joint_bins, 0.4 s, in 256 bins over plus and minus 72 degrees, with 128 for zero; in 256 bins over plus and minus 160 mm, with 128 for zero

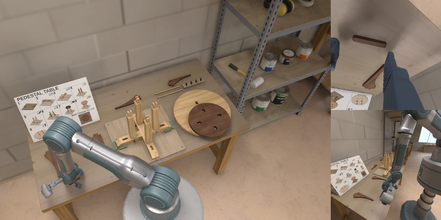R joints -43 64 110 15 -18 13, 454 368 785, 34 21 -92, -27 95 11, 80. Torso joints 314. Base. Camera -342 190 2247, 55 -29 -79, -44 -90 2

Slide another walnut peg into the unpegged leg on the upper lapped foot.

128 133 125 127 126 130 225 128 128 128 128
